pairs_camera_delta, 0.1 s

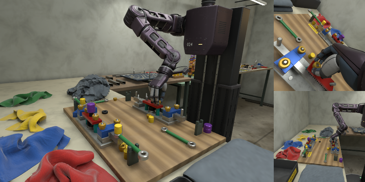R 92 43 733, -2 96 27, -72 17 -68, 17, tips 14 22 105, 20 51 106, 5 52 105, -8 36 47, -18 35 43. Base. Camera 319, 3 -97 -25

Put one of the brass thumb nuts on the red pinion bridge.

position x=+0 y=-1 z=+0 rotation rx=+2.0 ry=-27.8 rz=-8.3 grip=+11 thumb thumb_x=-1 thumb_y=-5 thumb_z=+0 index index_x=+0 index_y=+8 index_z=+0 middle middle_x=+0 middle_y=+8 middle_z=+0 ring ring_x=+0 ring_y=+0 ring_z=+1 little little_x=+0 little_y=-1 little_z=+2 | base forward=+0 left=+0 turn_left=+0.0
